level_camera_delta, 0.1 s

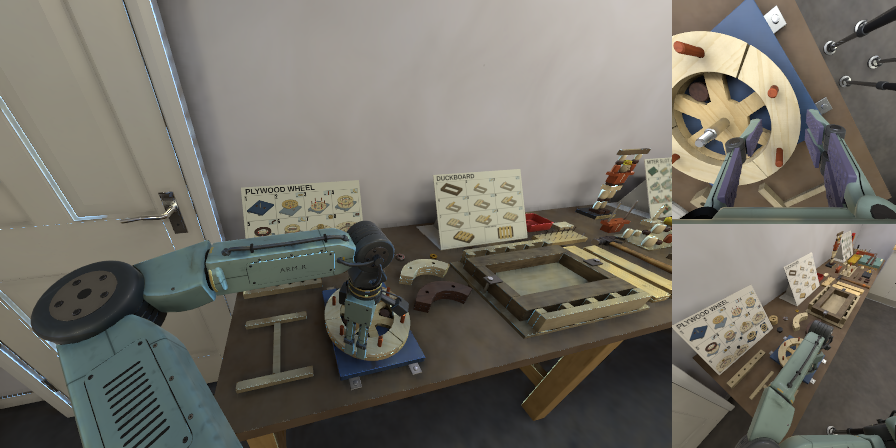R 54 467 316, -1 100 -1, -37 -1 -93, 55. Base. Camera 534, 0 49 87, 100 0 0

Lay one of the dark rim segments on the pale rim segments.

R520468514499527500500 B500500500
